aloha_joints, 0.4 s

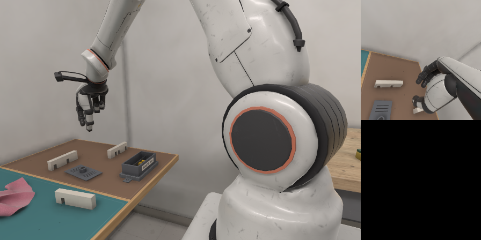R joints 22 26 98 -29 14 28, 730 -277 988, 13 -6 -99, 85 -51 14, 36, tips 21 38 176, 34 95 178, 9 95 178, -14 57 94, -30 56 85. Torso joints 532. Base. Camera 73 283 1190, 41 -88 -23, -91 -42 0
[0.391, 0.453, 1.706, -0.513, 0.250, 0.489, 0.27, 0.021, 0.038, 0.176, 0.034, 0.095, 0.178, 0.009, 0.095, 0.178, -0.014, 0.057, 0.094, -0.030, 0.056, 0.085, 0.532, 0.000, 0.000, 0.000]

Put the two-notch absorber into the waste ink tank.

[0.409, 0.495, 1.667, 0.049, 0.201, -0.152, 0.27, 0.021, 0.037, 0.176, 0.034, 0.095, 0.178, 0.010, 0.095, 0.178, -0.014, 0.058, 0.094, -0.030, 0.056, 0.084, 0.532, 0.000, 0.000, 0.000]
